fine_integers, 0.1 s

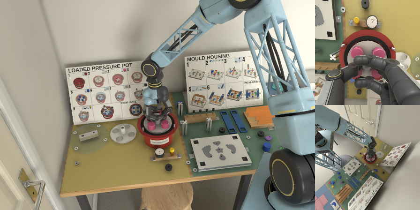R 663 -229 141, 0 0 -100, 77 64 0, 20, tips 0 -24 176, 30 -20 143, 0 19 179, -30 -20 143. Camera 137 536 974, 43 -64 -64, -85 -53 -4
66288,-22915,14072,-13291,-28423,45,1998,0,-2404,17638,3034,-2042,14301,0,1924,17910,-3034,-2008,14328

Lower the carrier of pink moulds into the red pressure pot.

66291,-22869,13211,-13304,-28429,39,520,0,-1584,17397,3034,-2030,14353,0,581,17415,-3034,-1996,14245
